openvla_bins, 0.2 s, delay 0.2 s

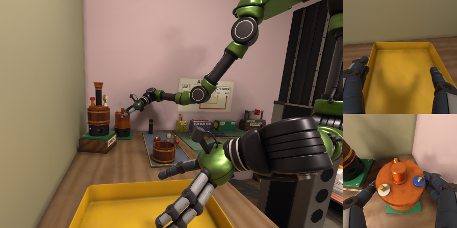R -306 9 1074, -82 57 0, -13 -19 97, 85, tips 0 -50 145, 12 52 146, -12 52 147. L -11 156 327, -85 53 1, -9 -15 98, 126, tips 0 75 145, 12 -74 147, -12 -74 147. Base. Camera 361, 6 -98 -18

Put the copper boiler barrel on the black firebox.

128 128 128 128 127 128 173 128 117 128 128 138 128 128 137 128 128 128 128 128 128 128 255 128 128 128 128 128 128 128 128 128 128 128 128
